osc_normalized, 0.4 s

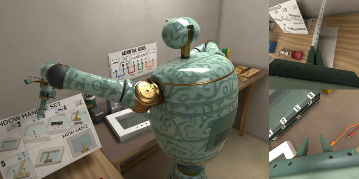R 406 -268 169, 42 -25 -87, -50 -86 1, 38. L 409 569 318, -43 50 -75, 87 0 -49, 3. Base. Camera -468 620 749, 75 -50 -43, -59 -80 -9

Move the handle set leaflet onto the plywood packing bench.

[0.000, 0.000, 0.000, 0.000, 0.000, 0.000, 0.32, 0.000, 0.000, 0.000, 0.000, 0.000, 0.000, 0.92, -0.009, 0.077, 0.000]
